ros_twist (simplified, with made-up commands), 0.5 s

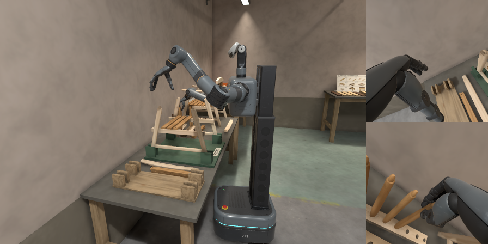R 580 -600 217, 5 -3 -100, 98 -18 6, 5, tips 16 37 122, 24 58 125, 6 59 123, -13 54 121. L 528 296 549, 0 0 -100, -100 0 0, 96, tips 17 13 122, 29 -106 123, 6 -107 125, -18 -107 121. Base. Camera 201 1553 703, 16 -95 -27, -99 -16 -4

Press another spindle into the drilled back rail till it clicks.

right_twist: {linear: {x: 0.001, y: 0.001, z: 0.027}, angular: {x: 0.00, y: 0.00, z: 0.00}}
right_gripper: {position: 0.000}
right_thumb: {thumb_x: -0.003, thumb_y: 0.004, thumb_z: -0.003}
right_index: {index_x: 0.000, index_y: 0.000, index_z: 0.000}
right_middle: {middle_x: 0.000, middle_y: 0.005, middle_z: 0.002}
right_ring: {ring_x: 0.000, ring_y: 0.000, ring_z: 0.000}
left_twist: {linear: {x: 0.000, y: 0.000, z: 0.000}, angular: {x: 0.00, y: 0.00, z: 0.00}}
left_gripper: {position: 0.096}
left_thumb: {thumb_x: 0.000, thumb_y: 0.000, thumb_z: 0.000}
left_index: {index_x: 0.000, index_y: 0.000, index_z: 0.000}
left_middle: {middle_x: 0.000, middle_y: 0.000, middle_z: 0.000}
left_ring: {ring_x: 0.000, ring_y: 0.000, ring_z: 0.000}
cmd_vel: {linear: {x: 0.000, y: 0.000}, angular: {z: 0.000}}
